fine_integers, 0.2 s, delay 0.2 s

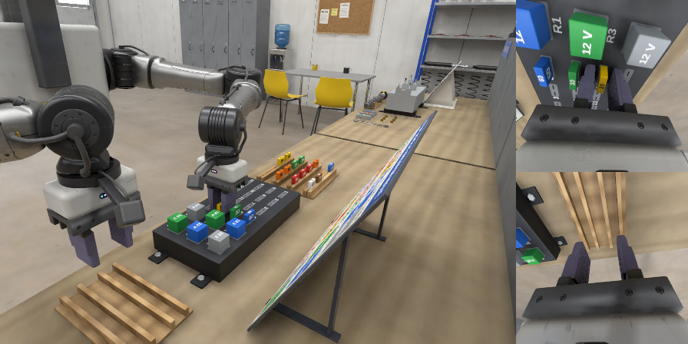R 564 -197 134, 0 0 -100, 0 -100 0, 40. L 545 80 64, 0 0 -100, -100 -1 0, 22. Base. Camera 928 -386 409, -49 77 -41, 84 55 3
56431,-19741,13426,-31386,-3,50,3972,54538,8032,6405,-22275,22149,-34,2169,0,0,0

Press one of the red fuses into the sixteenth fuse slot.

56455,-19762,13436,-31386,-2,49,3972,54808,9811,8359,-22264,22141,-10,2168,-9,0,0
